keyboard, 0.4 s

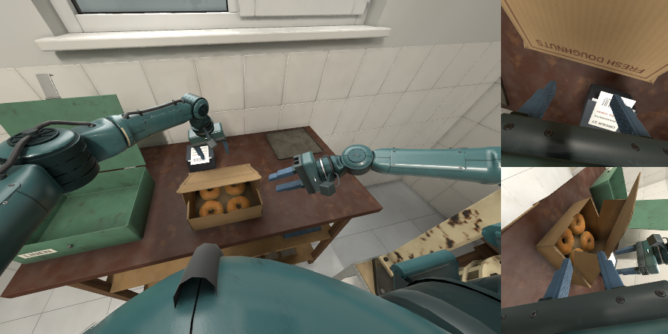R 77 379 313, -85 52 10, -51 -85 12, 40. L -137 414 491, 9 98 20, -97 13 -21, 85. Base. Head -13 45. Camera 555, 0 71 71, 100 0 0

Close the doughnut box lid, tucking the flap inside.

R> a7 r18 s4 k12 q3 j10 L> f1
